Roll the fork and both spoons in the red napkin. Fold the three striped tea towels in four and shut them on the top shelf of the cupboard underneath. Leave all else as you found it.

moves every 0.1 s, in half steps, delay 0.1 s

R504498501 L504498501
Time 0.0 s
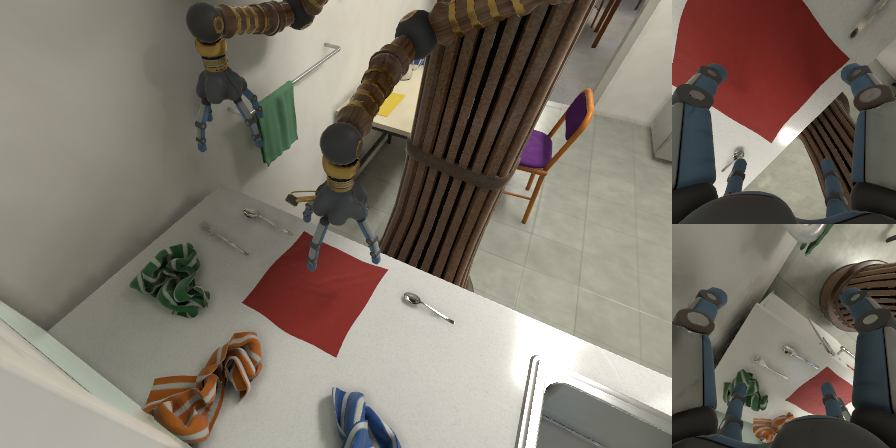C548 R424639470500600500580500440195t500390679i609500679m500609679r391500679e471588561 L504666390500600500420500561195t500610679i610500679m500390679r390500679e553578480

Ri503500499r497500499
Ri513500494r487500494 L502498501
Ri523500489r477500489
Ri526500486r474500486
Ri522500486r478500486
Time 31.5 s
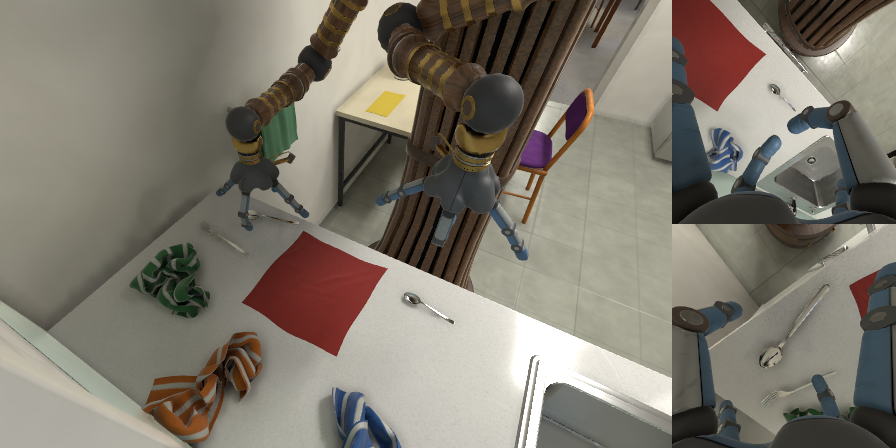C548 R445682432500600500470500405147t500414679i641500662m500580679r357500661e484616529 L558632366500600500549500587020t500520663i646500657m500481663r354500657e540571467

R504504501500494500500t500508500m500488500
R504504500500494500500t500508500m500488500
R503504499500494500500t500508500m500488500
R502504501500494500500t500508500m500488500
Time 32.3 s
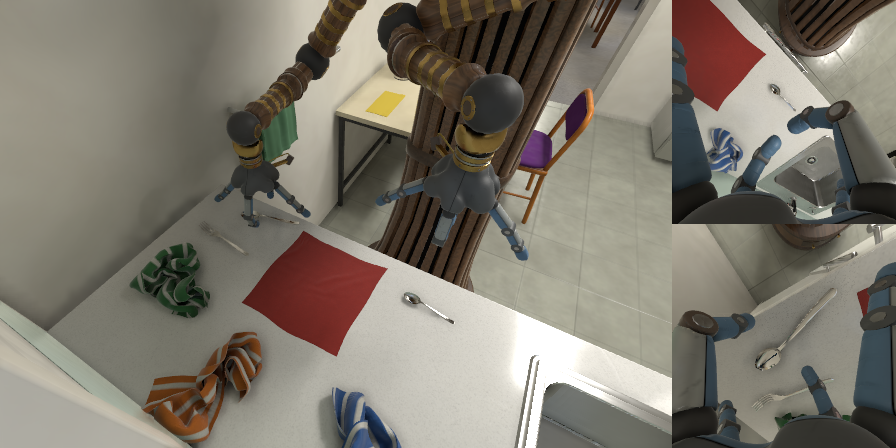C548 R445685432499600500479500402098t500435679i641500662m500553679r357500661e483615529 L558632365500600500549500587020t500520663i646500657m500481663r354500657e540571467

R502504501500494500500t500512500m500487500
R502504501500494500500t500513500m500487500
R504506501500494500500t500513500m500487500
R504508501t500513500m500487500
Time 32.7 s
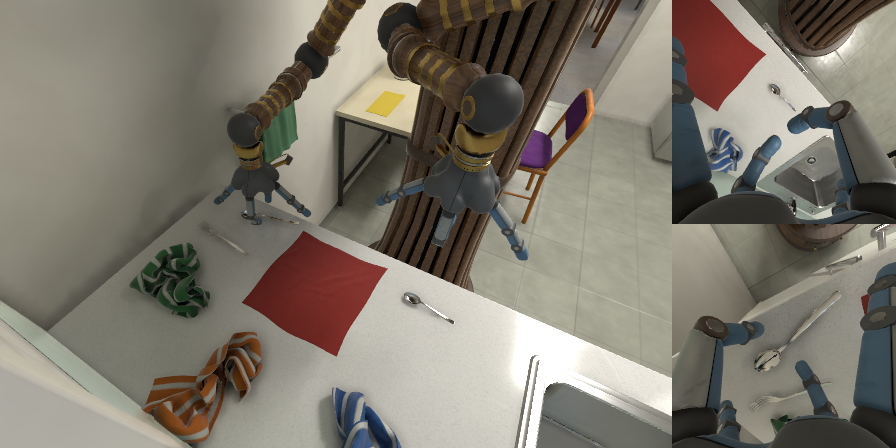C548 R445686432500600500484500401067t500451679i641500662m500538679r357500661e482614530 L558632366500600500549500587020t500520663i646500657m500481663r354500657e540571467

R502510501500498500500t500513500m500486500
R503514499t500513500m500493499
R504514500t500513500m500493499
R504510501t500513499m500496499
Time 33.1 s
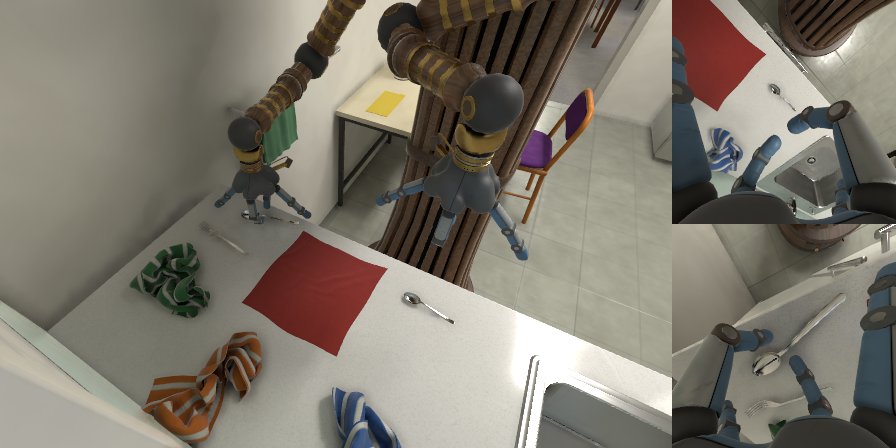C548 R445689432500600500485500401038t500467679i641500662m500524679r357500661e482614529 L558632366500600500549500587020t500520663i646500657m500481663r354500657e540571467

R502506501t500502499m500495499
R502504501t500504497i502500498m500490496r499500499
Rt500504500i505500496m500499500r497500497
Rt500505499i504500496m500497498r497500498
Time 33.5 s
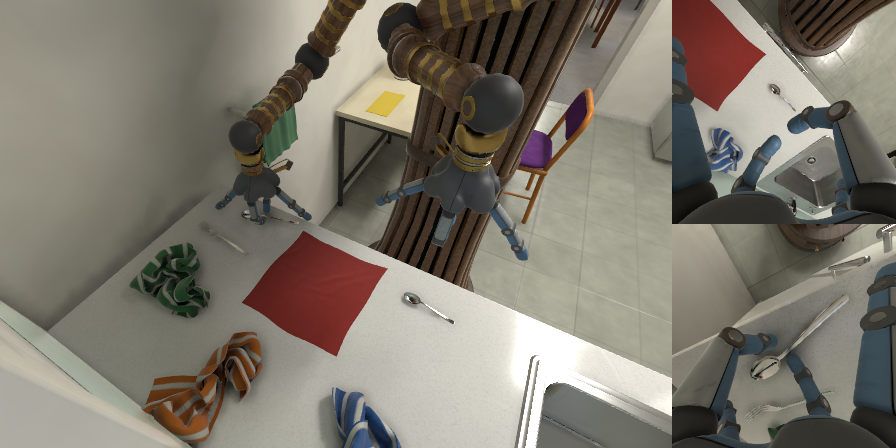C548 R445691432500600500485500401023t500475677i641500662m500517677r358500661e482614529 L558632366500600500549500587020t500520663i646500657m500481663r354500657e540571467

Rt500507498i501500499m500493496r501500500
Rt500501501i504500496m500503502r496500496
Rt500500501i504500496m500501501r498500498
Rt500497502i506500495m500505503r496500497
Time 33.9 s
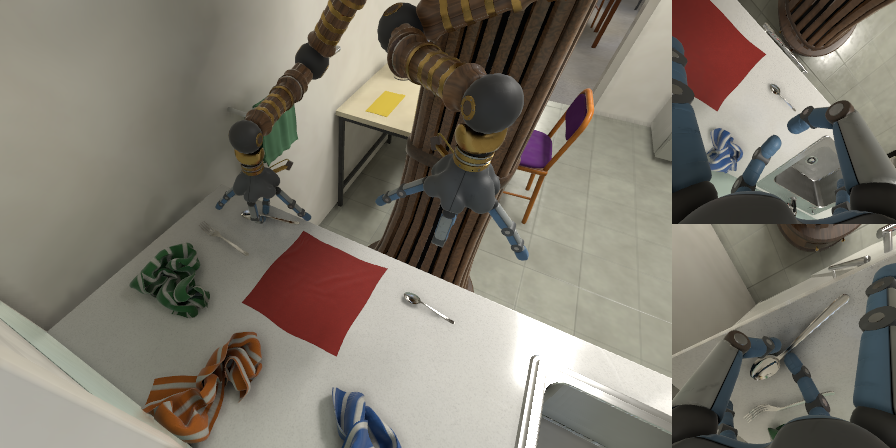C548 R445691432500600500485500401016t500480677i640500663m500516677r357500660e482614529 L558632366500600500549500587020t500520663i646500657m500481663r354500657e540571467

Rt500503501m500498502
hold
Rt500505500i503500497m500496500
Rt500505500m500494500
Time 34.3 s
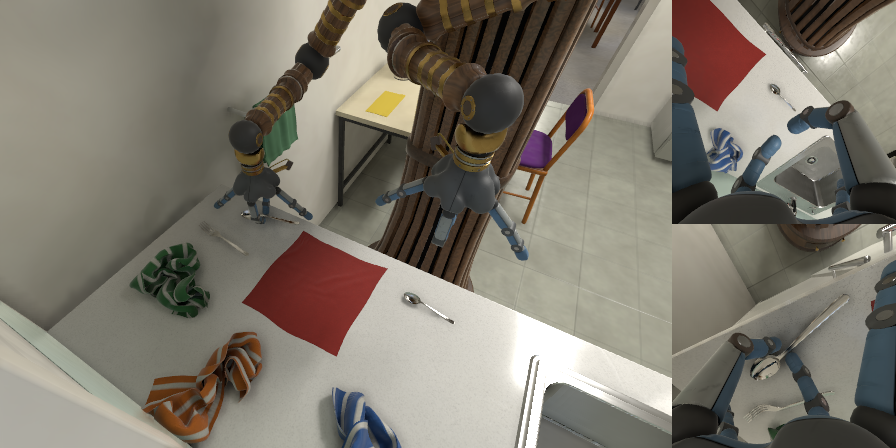C548 R445691432500600500485500401015t500482679i645500658m500516679r354500657e482614529 L558632366500600500549500587020t500520663i646500657m500481663r354500657e540571467

Rt500505500m500494500
Rt500505500m500495500
Rt500505500m500493499
Rt500505500
